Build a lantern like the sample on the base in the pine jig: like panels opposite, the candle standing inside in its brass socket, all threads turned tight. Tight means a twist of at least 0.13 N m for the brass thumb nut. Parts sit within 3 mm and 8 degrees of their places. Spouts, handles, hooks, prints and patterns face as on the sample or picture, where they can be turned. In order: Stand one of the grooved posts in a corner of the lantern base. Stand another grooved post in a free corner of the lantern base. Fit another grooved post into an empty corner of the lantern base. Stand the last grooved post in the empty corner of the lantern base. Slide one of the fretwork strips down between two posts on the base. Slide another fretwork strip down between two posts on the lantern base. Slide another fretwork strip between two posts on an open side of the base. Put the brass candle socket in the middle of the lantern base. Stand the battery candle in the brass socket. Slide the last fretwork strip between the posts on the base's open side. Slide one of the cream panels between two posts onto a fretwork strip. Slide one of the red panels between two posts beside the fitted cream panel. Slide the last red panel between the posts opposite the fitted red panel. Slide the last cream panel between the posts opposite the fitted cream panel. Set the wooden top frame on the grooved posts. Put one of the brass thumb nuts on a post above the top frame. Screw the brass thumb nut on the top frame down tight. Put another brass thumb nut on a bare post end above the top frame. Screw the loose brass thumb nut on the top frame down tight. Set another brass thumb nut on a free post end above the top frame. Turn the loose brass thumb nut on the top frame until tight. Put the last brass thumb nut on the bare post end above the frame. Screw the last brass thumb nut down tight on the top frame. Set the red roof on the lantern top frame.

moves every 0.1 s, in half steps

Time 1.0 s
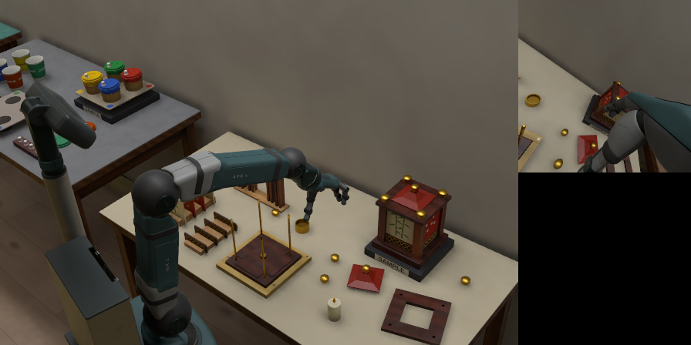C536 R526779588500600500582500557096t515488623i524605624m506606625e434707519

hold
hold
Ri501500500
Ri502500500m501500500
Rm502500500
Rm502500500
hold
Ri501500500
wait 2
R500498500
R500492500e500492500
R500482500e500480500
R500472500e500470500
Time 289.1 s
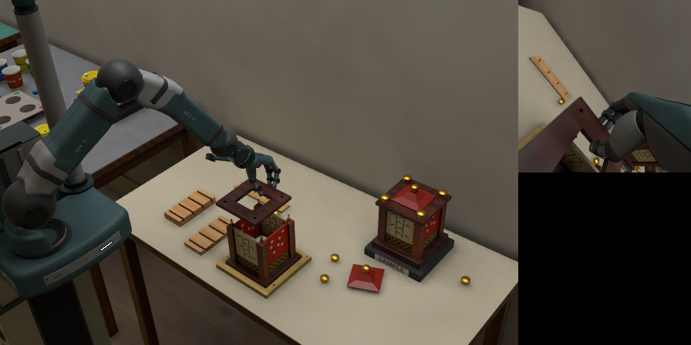C536 R488786621517598487567499574031t515524624i524570625m505570625e413669572

R523510453498508498500
R514520472
R506520485
R503514492
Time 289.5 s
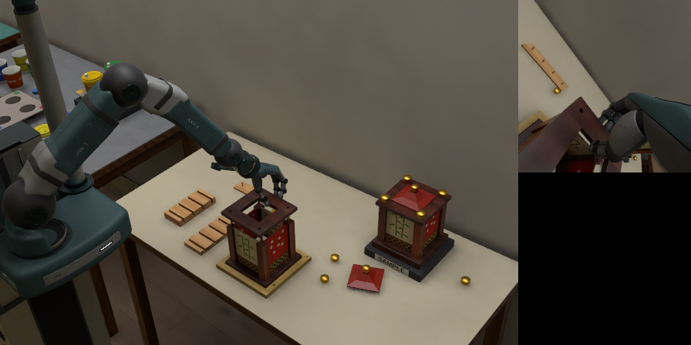C536 R492789614517597486570498572031t515524624i524570625m505570625e416670570

hold
hold
R500500500
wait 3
R498500500498498500500
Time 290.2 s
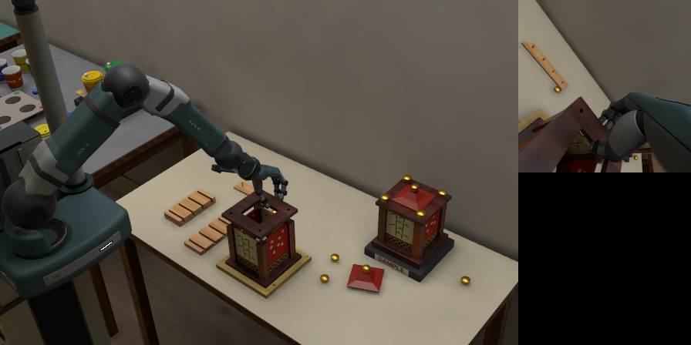C536 R492791614517597486570498572031t515524624i524570625m505570625e417671570

R498506502496496499500
R498508502496494499500
R500506502496496499500t503537485
R500504500
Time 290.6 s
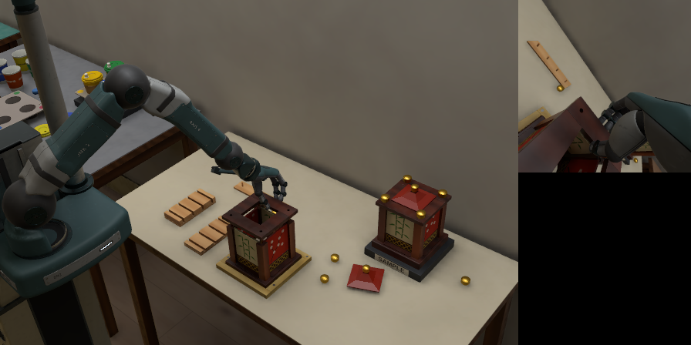C536 R492792614518597484567500574031t515524624i524570625m505570625e417672571

R500508498
R500510498
R500510500
R500510500
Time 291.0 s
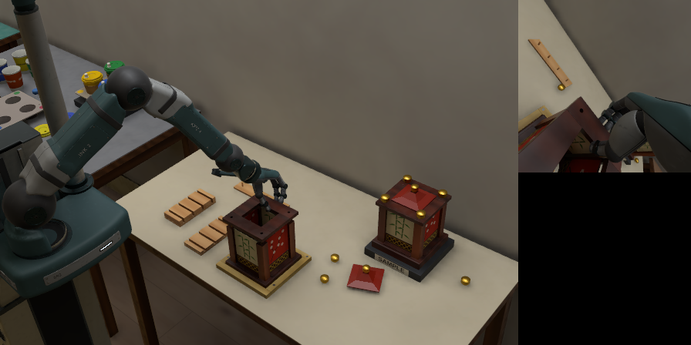C536 R492794614518597484567500574031t515524624i524570625m505570625e418673571

R498512500
R498512500
R500510500
R500510500
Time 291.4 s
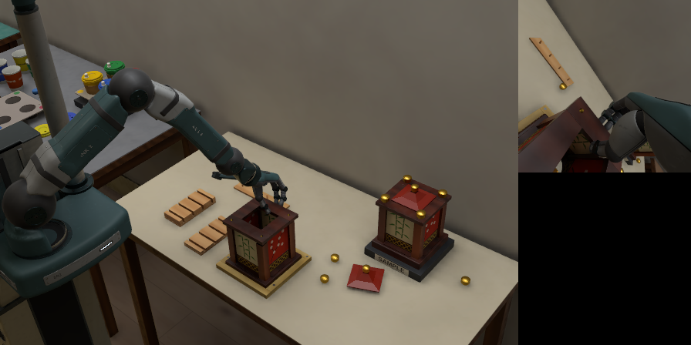C536 R492797614518597484567500574031t515524624i524570625m505570625e419675572

R500510498
R500512500
R500508500
hold
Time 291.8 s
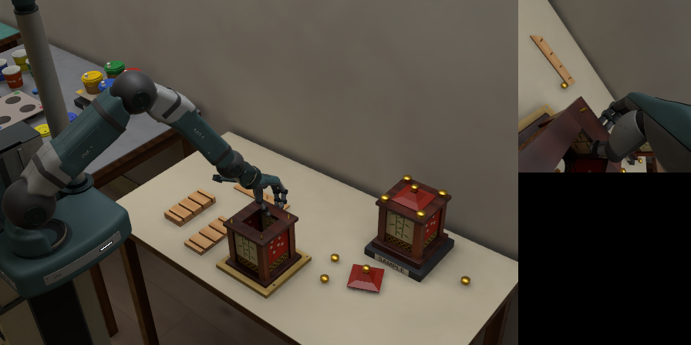C536 R492799614518597484567500574031t515524624i524570625m505570625e420676572

hold
R500500500
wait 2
Rt501520495i499490498m500490497
Rt500499500i500499500m500499500
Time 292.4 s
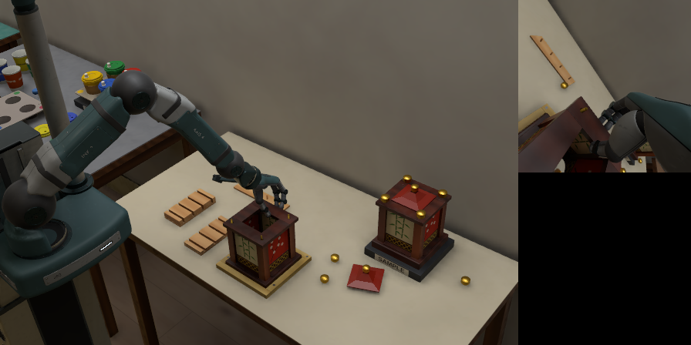C536 R492799614518597484567500574032t515523624i524570625m505570625e420676572

Rt500498500i500502500m500502500
Rt500497500i500504500m500504500
Rt500491500i500511500m500510500
Ri500510500m500509500
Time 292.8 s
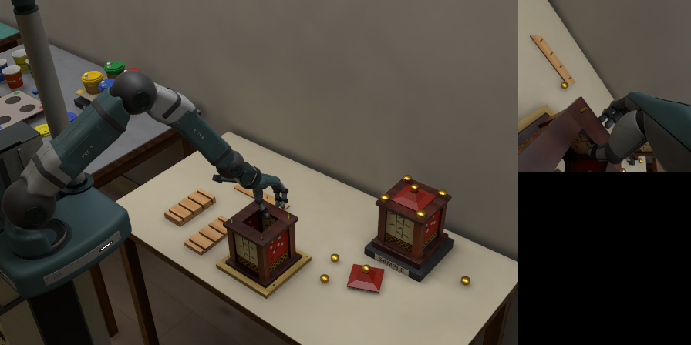C536 R492799614518597484567500574042t514518625i524575625m505575626e420676572

Rt501495500i500504500m501505500
Rt501500500
Rm501499500
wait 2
R500488500
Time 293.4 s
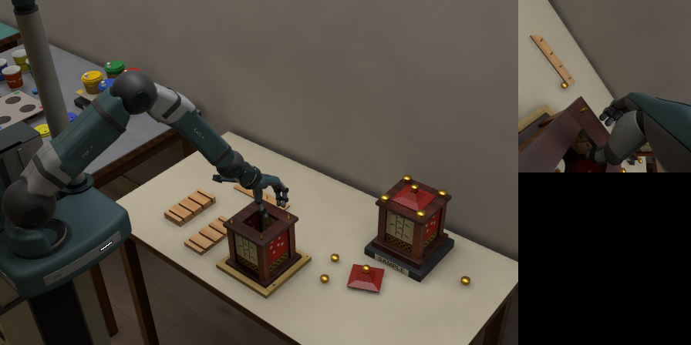C536 R492799614518597484567500574050t515514625i524579625m507579626e420676572

R500472500
R498456498
R498450498
R500458500
